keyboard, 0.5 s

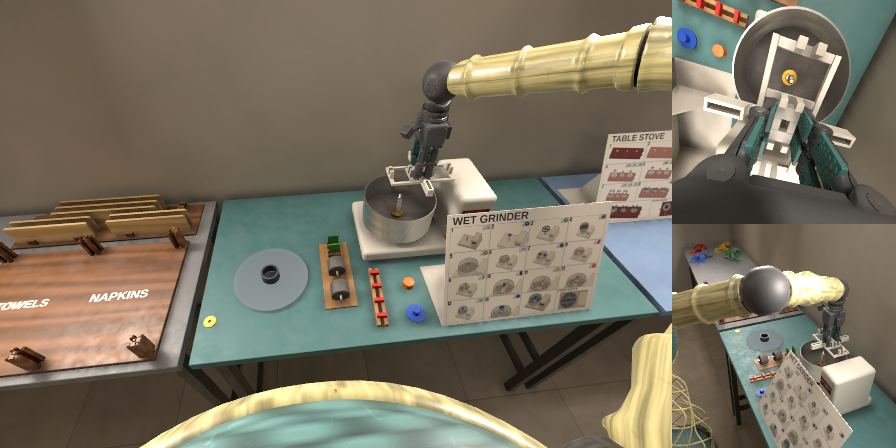R 236 500 693, 0 100 0, -11 0 99, 28. Base. Camera 1614, 0 72 69, 100 0 0

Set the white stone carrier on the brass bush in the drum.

> a37 f49 s3 x8
